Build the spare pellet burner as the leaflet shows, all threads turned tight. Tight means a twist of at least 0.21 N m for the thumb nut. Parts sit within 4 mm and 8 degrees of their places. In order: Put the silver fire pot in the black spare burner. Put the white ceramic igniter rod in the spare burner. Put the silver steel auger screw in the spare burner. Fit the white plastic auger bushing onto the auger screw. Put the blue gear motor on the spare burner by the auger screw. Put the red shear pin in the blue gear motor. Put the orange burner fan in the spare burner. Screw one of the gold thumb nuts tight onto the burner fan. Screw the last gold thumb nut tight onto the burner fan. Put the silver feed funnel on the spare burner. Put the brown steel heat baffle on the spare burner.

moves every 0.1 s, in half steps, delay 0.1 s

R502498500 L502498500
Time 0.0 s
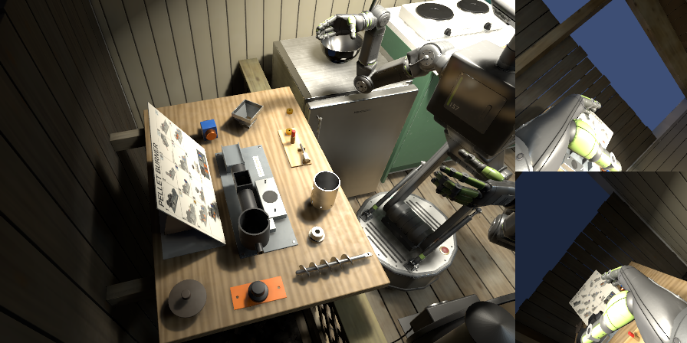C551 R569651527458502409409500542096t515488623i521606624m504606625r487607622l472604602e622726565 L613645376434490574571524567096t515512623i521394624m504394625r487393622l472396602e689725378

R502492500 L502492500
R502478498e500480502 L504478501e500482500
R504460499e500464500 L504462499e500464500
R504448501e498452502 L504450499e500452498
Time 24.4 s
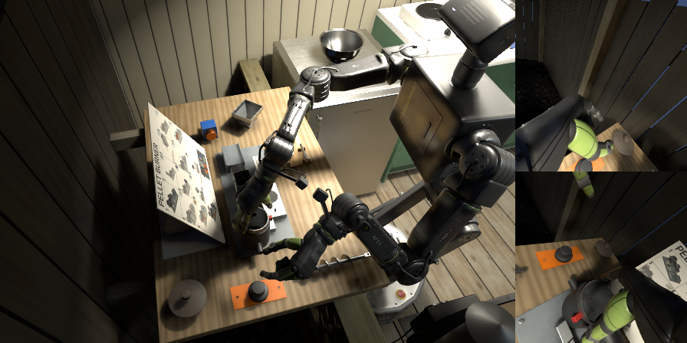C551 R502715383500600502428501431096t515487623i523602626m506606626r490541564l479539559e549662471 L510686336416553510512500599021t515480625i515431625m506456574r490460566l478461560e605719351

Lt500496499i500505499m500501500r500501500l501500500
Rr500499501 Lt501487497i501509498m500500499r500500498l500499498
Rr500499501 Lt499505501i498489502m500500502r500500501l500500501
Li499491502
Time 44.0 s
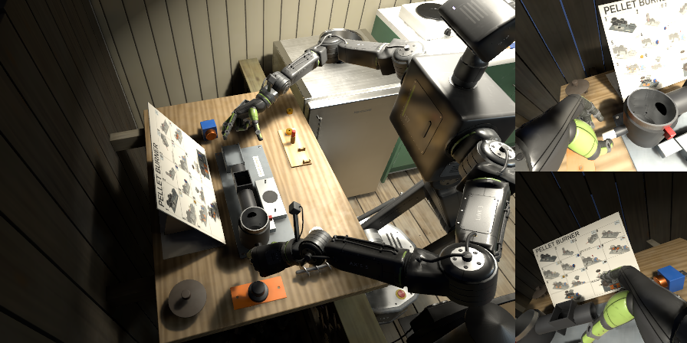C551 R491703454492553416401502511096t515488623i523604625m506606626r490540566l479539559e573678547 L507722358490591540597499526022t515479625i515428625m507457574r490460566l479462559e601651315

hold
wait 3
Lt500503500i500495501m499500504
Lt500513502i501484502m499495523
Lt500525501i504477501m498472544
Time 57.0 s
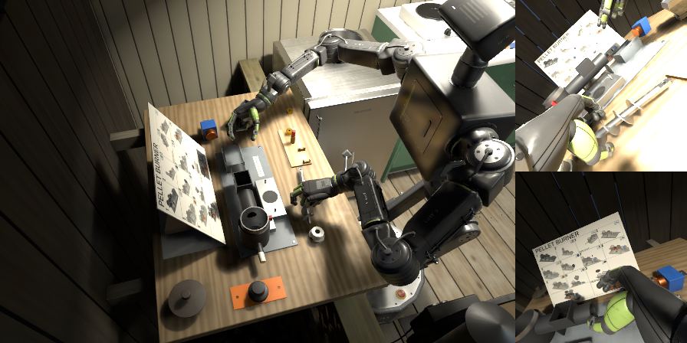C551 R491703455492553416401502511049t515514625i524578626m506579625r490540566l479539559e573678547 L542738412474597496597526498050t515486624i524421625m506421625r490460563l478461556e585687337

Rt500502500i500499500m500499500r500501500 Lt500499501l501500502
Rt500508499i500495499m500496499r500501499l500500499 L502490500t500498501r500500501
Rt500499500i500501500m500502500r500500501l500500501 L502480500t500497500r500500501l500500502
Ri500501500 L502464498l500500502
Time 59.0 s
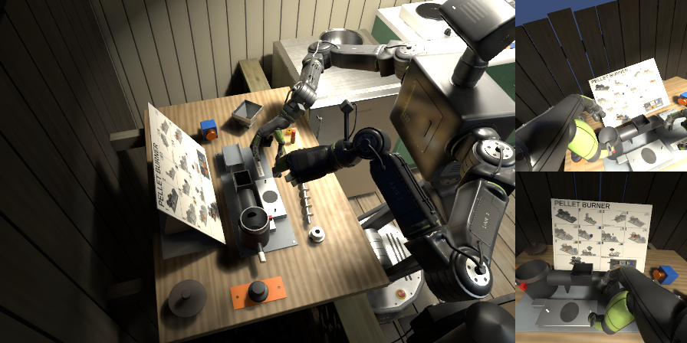C551 R517711434498590456400500503046t515516624i524577625m506577625r490540566l479539560e559677530 L521665383472587540594517530046t515484624i523423626m506422625r490460566l478461560e602657314

R586510426555490497500 L439476406546480500500
R585514430550492499500e447476362 L442478412544480500500
R583522434544494498500 L447478423540482500500
R572532445532496499500 L461484446528488501500
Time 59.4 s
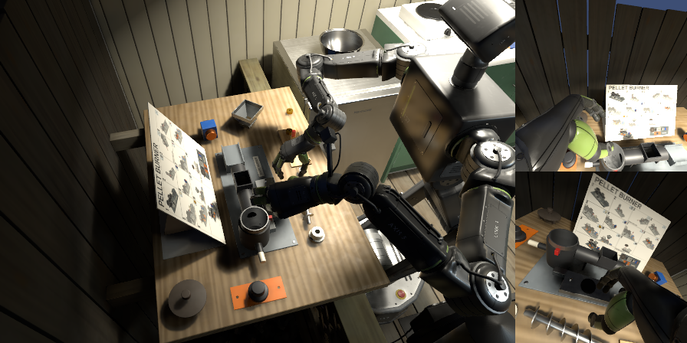C551 R535715420500600491400500498046t515516624i524577625m506577625r490540566l479539560e548673501 L508660365465571561588504546046t515484624i523423626m506422625r490460566l478461560e608661311

R556536459520496498500 L477488468518492502500
R539532476 L491494489508496501500
R523522488 L498494502502498500500
R510510497500500500500 L501496506
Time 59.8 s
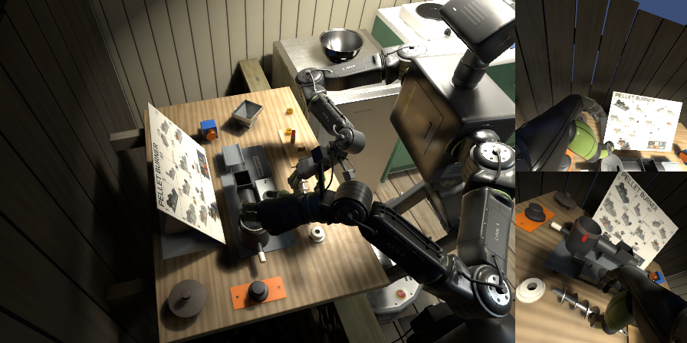C551 R544722414501600500400501496046t515516624i524577625m506577625r490540566l479539560e549677489 L505658360462565566587500550046t515484624i523423626m506422625r490460566l478461560e608661311

hold
hold
hold
hold
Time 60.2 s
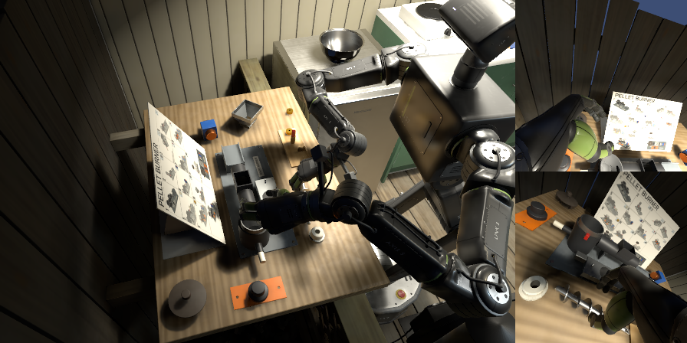C551 R544722413501600501400501496046t515516624i524577625m506577625r490540566l479539560e549677489 L505658360462565566587500550046t515484624i523423626m506422625r490460566l478461560e608661311

R502498502
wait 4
R501498506 L501498506
hold
L503496506
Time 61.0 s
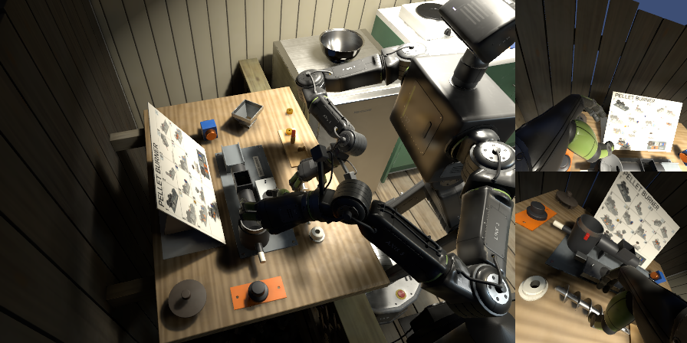C551 R544722414501600501400501496046t515516624i524577625m506577625r490540566l479539560e549677489 L505658360462565566587500550046t515484624i523423626m506422625r490460566l478461560e608661311

hold
hold
R502510502 L502498502
R502524502
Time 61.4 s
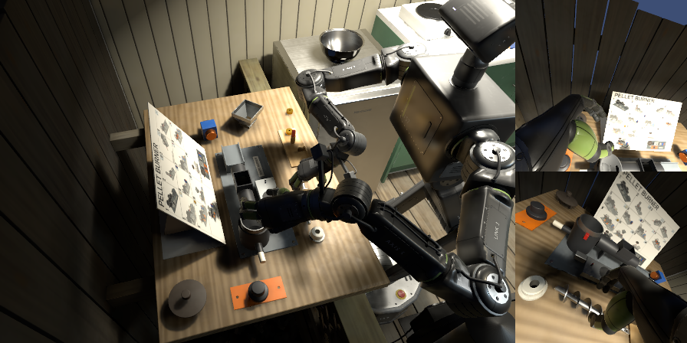C551 R544723414501600501400501496046t515516624i524577625m506577625r490540566l479539560e549677489 L505658361462565566587500550046t515484624i523423626m506422625r490460566l478461560e608661311

R502542502
R502554500498502500500e508524503
R502554500
R502546502
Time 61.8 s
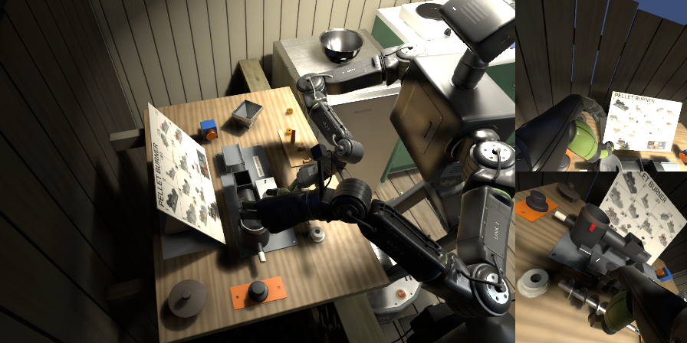C551 R544734414501600500400501497046t515516624i524577625m506577625r490540566l479539560e550682490 L505658361462565566587500550046t515484624i523423626m506422625r490460566l478461560e608661311

R502532502
R502516502
hold
R502500502
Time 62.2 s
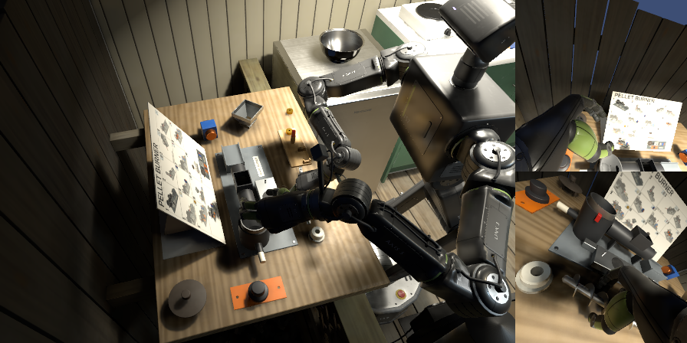C551 R544739414501600500400501497046t515516624i524577625m506577625r490540566l479539560e551685490 L505658361462565566587500550046t515484624i523423626m506422625r490460566l478461560e608661311

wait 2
Rt500505500i500495500m500496500
hold
Rt500505500
Rt500504500i500496500m500496500
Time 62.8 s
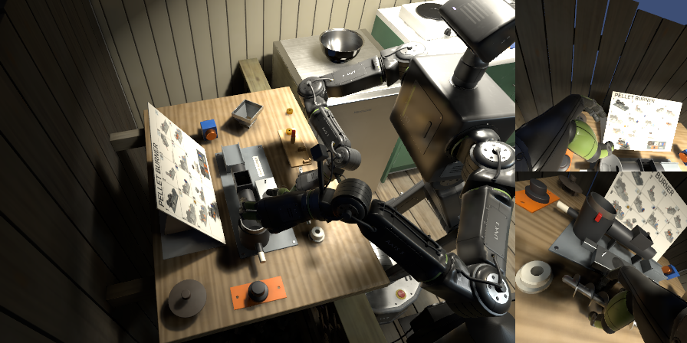C551 R544739414501600500400501497037t515521624i524572625m506574625r490540566l479539560e551685490 L505658361462565566587500550046t515484624i523423626m506422625r490460566l478461560e608661311

Rt500504500i500496500
Ri500496500m500496500
Rt500503500i500496500m500496500
Rt500504500i500496500
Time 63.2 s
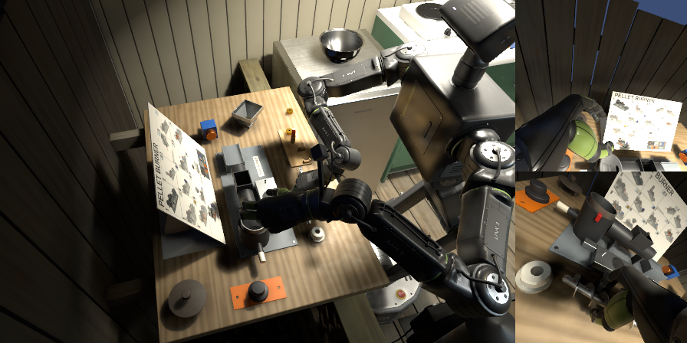C551 R544739414501600500400501497029t515525624i524568625m506569625r490540566l479539560e551685490 L505658361462565566587500550046t515484624i523423626m506422625r490460566l478461560e608661311

Ri500495500m501496500
Rt500504500i500495500m501496501
Rt500504500i500495500m500496501
Rt499504500i500494500m500495500
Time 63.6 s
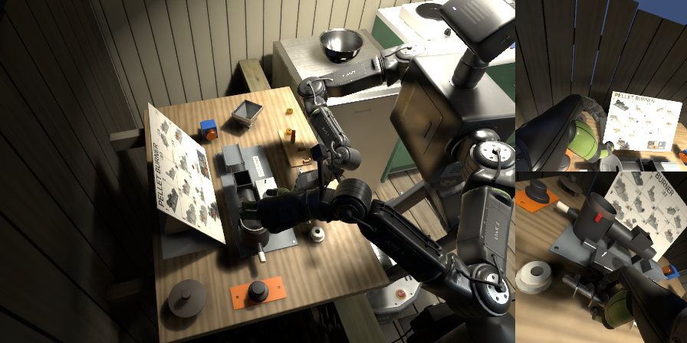C551 R544739413501600500400501497020t516529624i524564626m507564626r490540566l479539560e551685490 L505658361462565566587500550046t515484624i523423626m506422625r490460566l478461560e608661311

Rt499504500i500494500m500494500
Rt500504500i499493500m500494500
Rt500504500i499493499m500495500
Rt500499500i500493499m500494500
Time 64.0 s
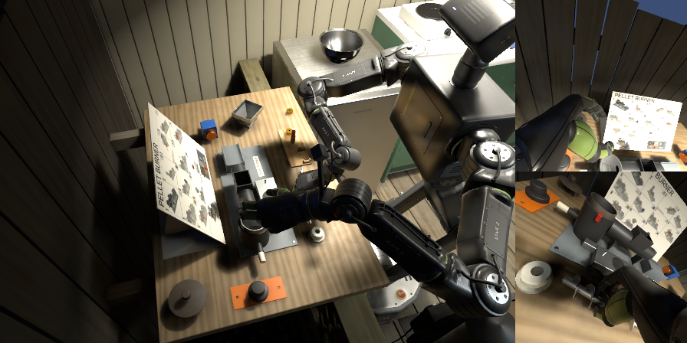C551 R544739414501600500400501497011t515532624i524558626m506558626r490540566l479539560e551685490 L505658361462565566587500550046t515484624i523423626m506422625r490460566l478461560e608661311

Rt500499500i500493500m500494500
Ri500498499m500494499
Rt501512497i498496498m499497498r500500499l500500499
Rt502522493i498494497m499495496r500500497l501500497
